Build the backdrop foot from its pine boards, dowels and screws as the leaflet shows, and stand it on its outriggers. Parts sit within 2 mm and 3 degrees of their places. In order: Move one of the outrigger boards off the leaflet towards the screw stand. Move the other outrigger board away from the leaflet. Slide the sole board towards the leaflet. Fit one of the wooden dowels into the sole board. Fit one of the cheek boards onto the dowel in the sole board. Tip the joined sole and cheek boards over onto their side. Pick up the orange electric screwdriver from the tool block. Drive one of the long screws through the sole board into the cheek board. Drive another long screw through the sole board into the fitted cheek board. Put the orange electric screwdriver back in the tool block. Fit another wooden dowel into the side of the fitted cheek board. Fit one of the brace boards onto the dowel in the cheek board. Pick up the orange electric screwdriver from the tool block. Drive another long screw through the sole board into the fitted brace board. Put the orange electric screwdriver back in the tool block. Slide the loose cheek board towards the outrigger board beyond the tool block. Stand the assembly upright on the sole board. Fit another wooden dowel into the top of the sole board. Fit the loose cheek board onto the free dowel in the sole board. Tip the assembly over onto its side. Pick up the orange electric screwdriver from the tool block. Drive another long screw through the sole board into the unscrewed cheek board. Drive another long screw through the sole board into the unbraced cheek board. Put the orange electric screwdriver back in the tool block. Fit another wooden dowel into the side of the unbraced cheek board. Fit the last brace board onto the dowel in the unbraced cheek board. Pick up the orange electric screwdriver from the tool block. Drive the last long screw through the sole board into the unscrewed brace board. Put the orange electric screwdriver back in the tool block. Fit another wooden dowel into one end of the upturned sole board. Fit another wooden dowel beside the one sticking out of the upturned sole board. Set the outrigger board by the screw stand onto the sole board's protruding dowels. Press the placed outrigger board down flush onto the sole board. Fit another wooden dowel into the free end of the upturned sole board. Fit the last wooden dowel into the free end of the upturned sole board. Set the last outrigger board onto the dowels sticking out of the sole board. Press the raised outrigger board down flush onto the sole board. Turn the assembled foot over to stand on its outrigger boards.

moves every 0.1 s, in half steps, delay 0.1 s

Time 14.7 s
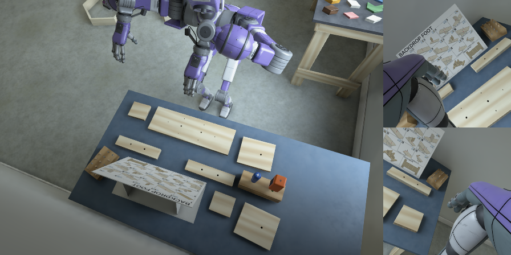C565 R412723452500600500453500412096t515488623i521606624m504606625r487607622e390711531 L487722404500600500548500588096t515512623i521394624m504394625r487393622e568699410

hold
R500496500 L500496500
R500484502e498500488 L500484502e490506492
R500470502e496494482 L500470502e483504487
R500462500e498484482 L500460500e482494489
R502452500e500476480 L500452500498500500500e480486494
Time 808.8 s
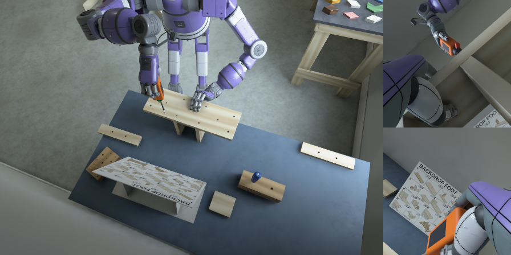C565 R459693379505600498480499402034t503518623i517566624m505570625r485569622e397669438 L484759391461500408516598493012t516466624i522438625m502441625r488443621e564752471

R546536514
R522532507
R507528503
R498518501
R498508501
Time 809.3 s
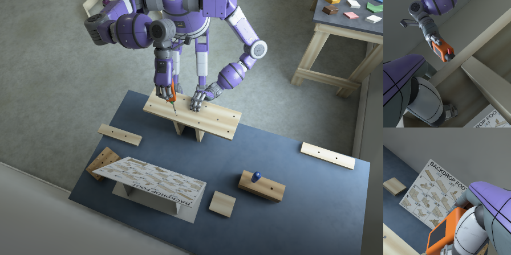C565 R467702381505600498480499402034t503518623i517566624m505570625r485569622e402673435 L484759391461500408516598493012t516466624i522438625m504441625r488443621e564752471

R500502500500502500500
hold
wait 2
R499498503
hold
R499500503
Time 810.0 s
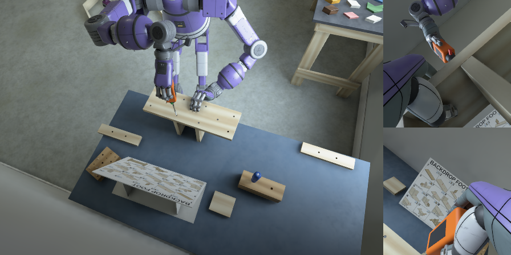C565 R467703381505600498479499402034t503518623i517566624m505570625r485569622e402673435 L484759391461500408516598493012t516466624i522438625m504441625r488443621e564752471

R499502503
hold
R499500503
R499498503
hold
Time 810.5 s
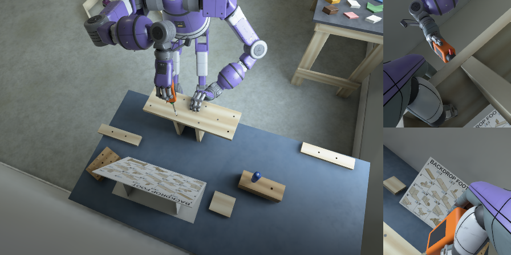C565 R467703382505600498479499402034t503518623i517566624m505570625r485569622e402674435 L484759391461500408516598493012t516466624i522438625m504441625r488443621e564752471

hold
R501500502
R501502502
R500506500
R500508500
R500506500
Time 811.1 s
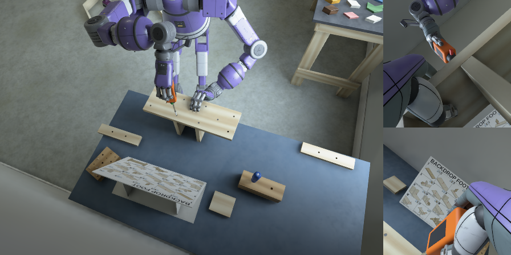C565 R467705382505600498479499402034t503518623i517566624m505570625r485569622e401675435 L484759391461500408516598493012t516466624i522438625m504441625r488443621e564752471

R501504502
hold
R498498501
hold
Lt503452470i498531484m501516492r501508496
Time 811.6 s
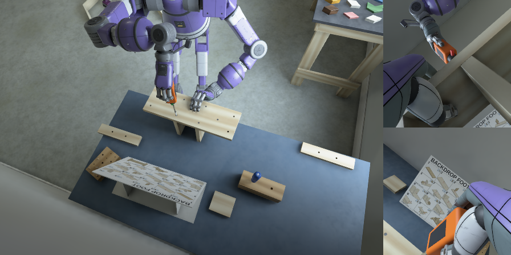C565 R467706382505600498479499402034t503518623i517566624m505570625r485569622e401675435 L484759391461500408516598493012t516466624i522438625m504441625r488443621e564752471

R501498502
R501502502
R501506502
R500512500
R500516500
R500518500 L500498500500496500500
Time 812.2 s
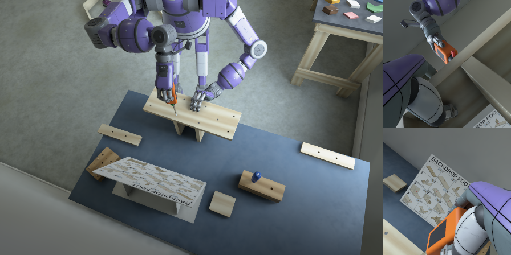C565 R467709382505600498479499402034t503518623i517566624m505570625r485569622e401677434 L484759391460500408516598493012t516466624i521438625m505440625r488443621e564752471

R500518500e494506499 L500498500500494500500
R498516501e497504499 L500498500500492500500
R499522503e493510500 L498498501498492501500
R500526500503498501500e493510500 L500498500498494501500
R500526500 L500498500500496500500
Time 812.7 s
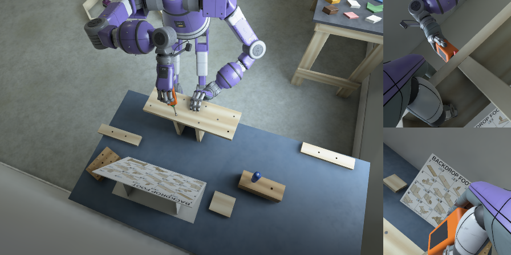C565 R467710382505600497479498402033t498519621i517565623m506570625r485571622e400677434 L484759391466500406516598494012t516466624i521438625m505441625r488443621e562754473

R500528500
hold
R498528501
hold
R498528501
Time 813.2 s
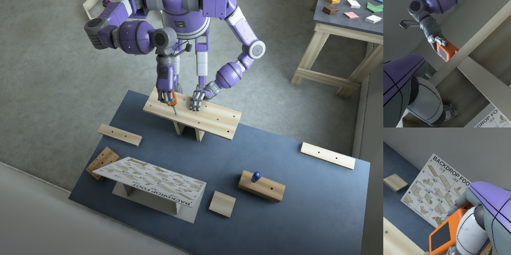C565 R467711382505600497480498402032t495519621i517564623m506570624r485571622e400677434 L484759391467500406517598494012t516467624i521438625m505441625r488443621e562754473

hold
hold
R498528501
hold
R499528503
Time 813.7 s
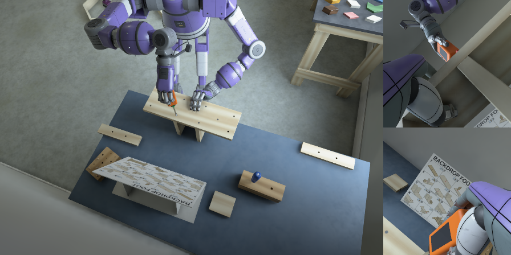C565 R467711382505600497480498402032t494520620i517563623m506570624r485572622e400678434 L484759391467500406517598494012t516467624i521438625m505441625r488443621e562754473

hold
R498528501
hold
R498528501
hold
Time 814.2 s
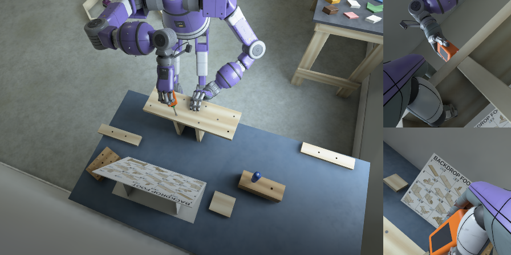C565 R467712382505600497480498402031t493520620i517563623m506570624r485572622e400678434 L484759391467500406517598494012t516467624i521438625m505441625r488443621e562754473

R498528501
hold
R498528501
hold
hold
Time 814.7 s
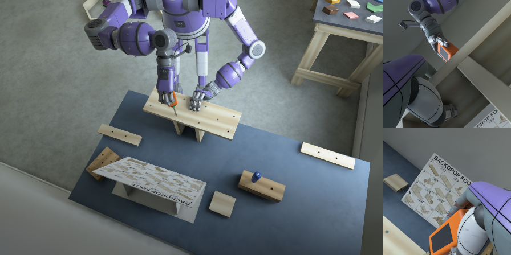C565 R468712381505600497480498402031t492520620i517562623m506569624r485572622e400678434 L484759391467500406517598494012t516467624i521438625m505441625r488443621e562754473

hold
hold
hold
hold
hold
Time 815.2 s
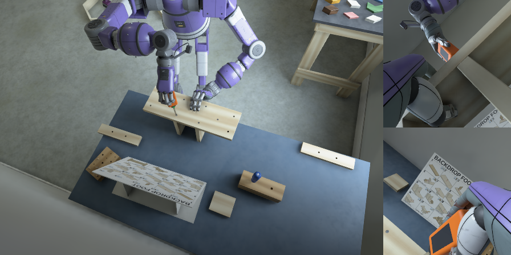C565 R468713381505600497481498402031t491520620i517562623m506569624r485572622e400678434 L484759391467500406517598494012t516467624i521438625m505441625r488443621e562754473

R497524502
R497526502
R499526503
R499528503
hold
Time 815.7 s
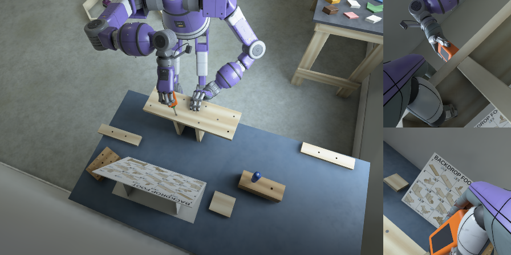C565 R468713382505600496481497402030t491520619i517562623m506569624r485572622e400679434 L484759391467500406517598494012t516467624i521438625m505441625r488443621e562754473

R497528502
R498530501
hold
hold
R497530502
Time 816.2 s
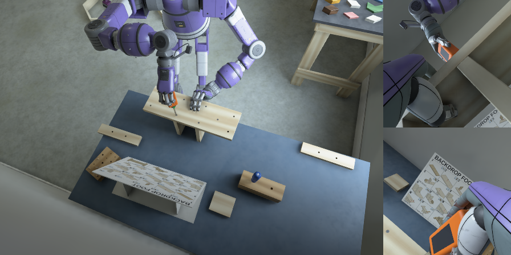C565 R468714382506600496481497402030t490521619i517562623m507569624r485572622e400679434 L484759391467500406517598494012t516467624i521438625m505441625r488443621e562754473

hold
hold
R498530501
hold
R497530502
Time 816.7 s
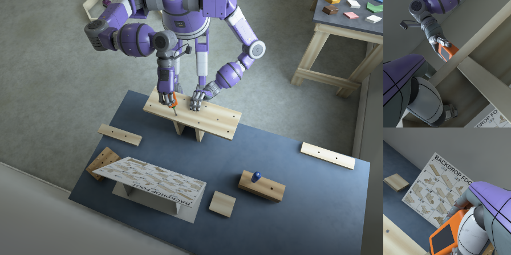C565 R468714381506600496481497402030t489521619i518562622m507569624r486572622e399679434 L484759391467500406517598494012t516467624i521438625m505441625r488443621e562754473

R497530502
hold
R498530504
hold
R497530502
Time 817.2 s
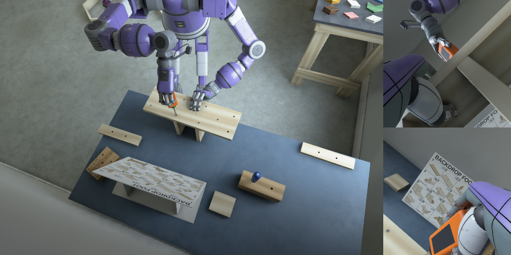C565 R468714382506600496481497402029t489521619i518561622m507569624r486572622e399680434 L484759391467500406517598494012t516467624i521438625m505441625r488443621e562754473

R498530501
R498530501506504501500
hold
R498528504
hold
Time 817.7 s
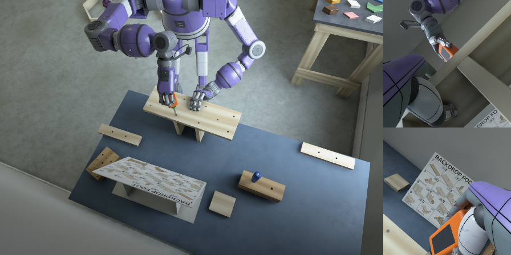C565 R468715381506600496481497402029t488521618i518561622m507569624r486572622e399680434 L484759391467500406517598494012t516467624i521438625m505441625r488443621e562754473

R497528502
R497528502
R497530502
R497532502
hold
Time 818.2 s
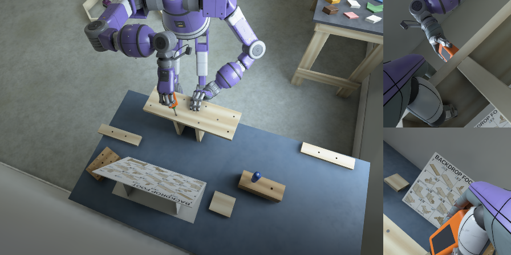C565 R468715381506600496481497402029t488521618i518561622m507569624r486572622e399680434 L484759391466500406517598494012t516467624i521439625m505441625r488443621e562754473

R498532504
R498534504
hold
R497534502
hold
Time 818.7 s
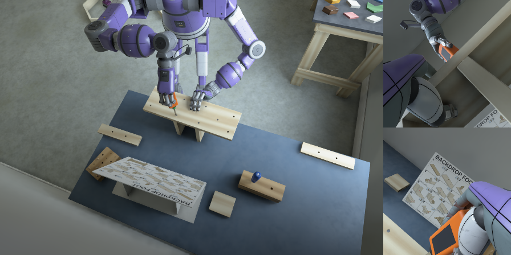C565 R468715381506600496481497402029t487521618i518561622m507569624r486572622e399680434 L484759391467500406517598494012t516467624i521439625m505441625r488443621e562754473

hold
hold
hold
R495524503
R495516503 L503498501500502500500
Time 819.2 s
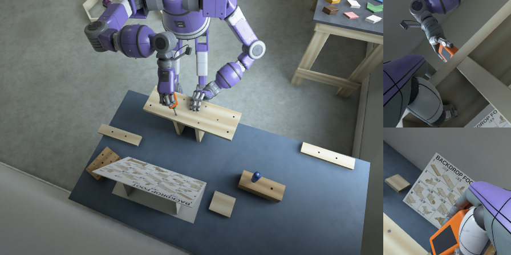C565 R468715381507600495482497402027t485522617i518560622m507569624r486572622e399680434 L484759391466500406517598494012t516467624i521438625m505441625r488443621e562754473

R497498502 L503498501500508500500
R498480504 L504498499500510500500
R499462503 L504498499500506500500
R499452503
R501460502
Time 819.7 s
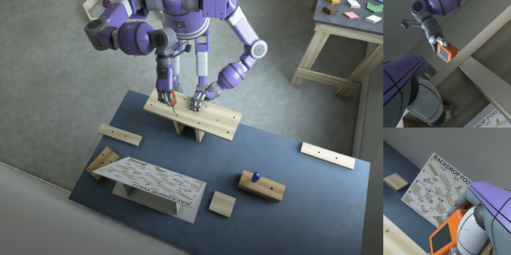C565 R467709382506600498480499402031t492520620i517563623m506570625r485571622e400677434 L485759391461500408516598493012t516467624i521439625m505441625r488444620e564752472

R500472500
R500488500e502486503
hold
Lt503452470r500506497
hold
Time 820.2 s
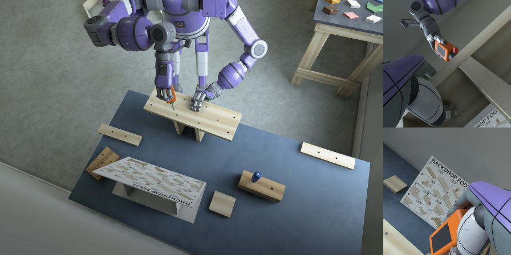C565 R467705382505600498479499402031t492520620i517563623m506570625r485571622e401674435 L485759391461500408516598493012t516467624i521439625m505441625r488444620e564752472

hold
hold
R498498501 L498498501
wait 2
L498498501
hold
L498498501
R491496501
R476492504
R454486507
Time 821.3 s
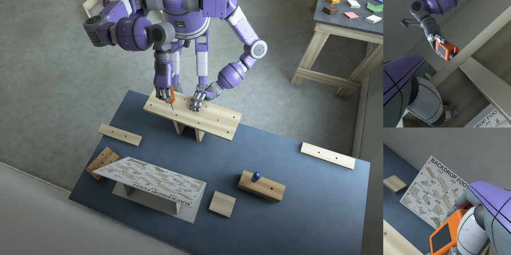C565 R465705382505600498479499402031t492520620i517563623m506570625r485571622e399674436 L484759391461500408516598493012t516467624i521439625m505441625r488444620e564752472

R429478510
R410470513
R403468513e422496539
R404468512e427494542
R407468513e433500543
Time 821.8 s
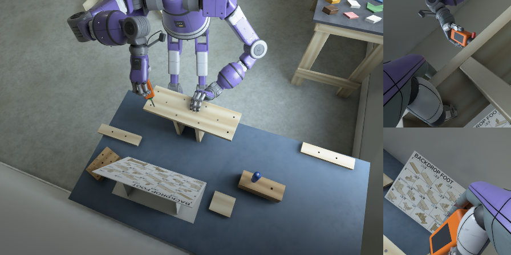C565 R441698385506600498479499402031t492520620i517563623m506570625r485570622e380674444 L484759391461500408516598493012t516467624i521439625m505441625r488444620e563752472

R405470514e438502545
R407470513e444500546
R424474509e457498539
R447482507
R469490504
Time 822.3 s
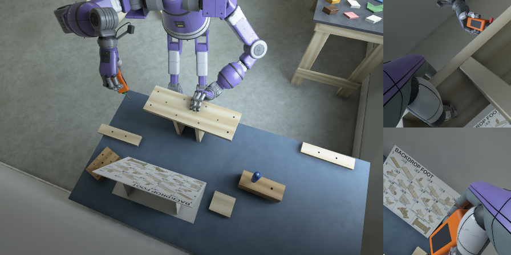C565 R420691388506600498479499402031t492520620i517563623m506570625r485571622e368674454 L484759391461500408516598493012t516467624i521439625m505441625r488444620e564752472

R489494502 Lt503452470r501505498
hold
R501498502
hold
L500494500
L499488498502500499500
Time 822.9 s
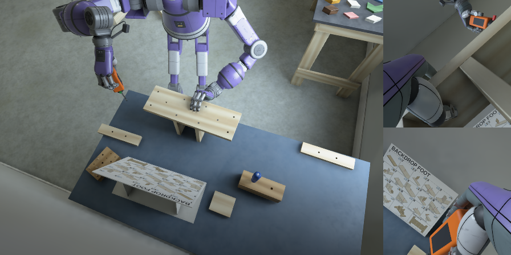C565 R418691388505600498479499402031t492520620i517563623m506570625r485570622e366674456 L484759391461501408516598494012t516467624i521439625m505441625r488444620e564752472

L498476489509500496500
L493464478519498492500
L487462470528498488500
L485460464536500485500e517480489
L484464465539500483500e510482483
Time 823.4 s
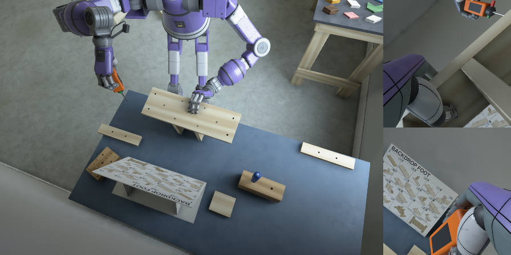C565 R418691388505600498479499402031t492520620i517563623m506570625r485570622e366674456 L482753385463521409524596512012t516468624i521440625m505442625r488444620e567750471

L485476471538500484500e506482477
L485482474538500484500i499528485r500503499e506470459
L486486473539500483500e509450438
L488492475539500483500e508438429
L489498473541500482500e502436428
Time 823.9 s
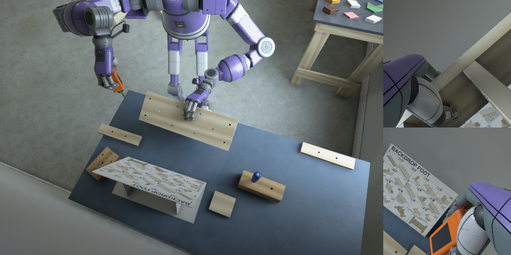C565 R418691388505600498479499402031t492520620i517563623m506570625r485570622e366674456 L478751376470561427539578549012t515469624i521440624m505442624r488445620e569739458

L490504478542500481500e493438432
L490508478542500481500e486440437
L491514480542500483500e479446441
L492516481542500483500e474452445
L492520481544500482500e467456448
